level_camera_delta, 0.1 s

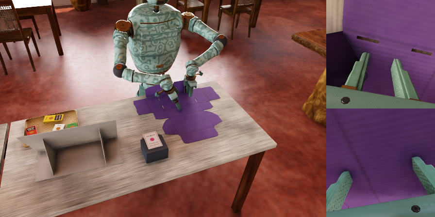R 97 1003 1281, 36 92 14, -35 0 94, 95. L 191 994 1387, -1 100 1, 32 1 -95, 36. Base. Camera 1020, 1 63 77, 100 -1 0

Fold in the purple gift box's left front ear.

R500503500499500500500 L473500517500500500500 B500500500
